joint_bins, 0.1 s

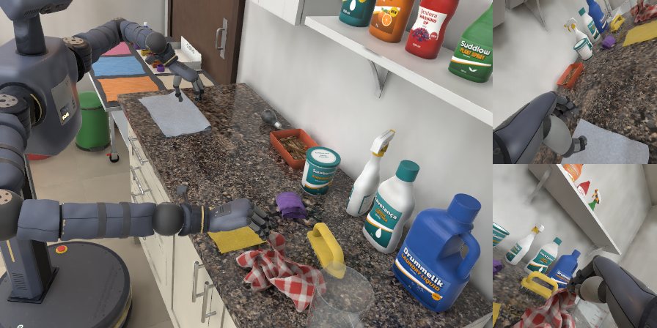R joints 83 69 -95 91 -34 -17 123, 708 -382 870, 77 11 -62, 62 9 78, 0, tips 14 48 124, 23 50 126, 4 51 127, -13 46 122, -27 49 110. L joints 86 83 -74 137 66 -66 47, 449 268 857, 14 -3 -99, -97 21 -14, 44, tips 15 -18 124, 21 -76 125, 4 -76 125, -13 -76 121, -28 -79 109. Torso joints 672. Base. Camera 600 -1069 1509, 6 83 -56, 99 1 12

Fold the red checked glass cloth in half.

140 127 119 129 146 126 115 0 128 128 128 128 128 128 128 128 128 128 128 128 128 128 128 128 128 128 128 128 128 128 116 128 128 128 128 128 128 128 128 128 128 128 128 128 128 128 128 128 128 128
